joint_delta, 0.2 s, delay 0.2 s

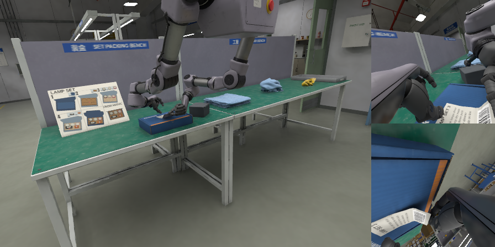R joints 10 -7 83 52 -96 154, 456 -21 92, 45 87 -21, -76 25 -60, 0, tips 14 45 123, 21 48 124, 5 44 67, -12 42 59, -27 39 54. L joints 30 -9 51 65 -64 -68, 569 -37 101, -2 -62 -79, -55 66 -50, 29, tips 15 -16 124, 23 -76 125, 5 -44 74, -11 -40 66, -27 -37 60. Torso joints 588. Base. Camera -409 691 410, 68 -65 -33, -71 -70 -7

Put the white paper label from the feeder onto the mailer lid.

R484493520492522518500t502501500i500499499m500500500r500499501l500500499 L500500500500500500499t499500500i500500500m500500500r500500500l500500500 B500500500
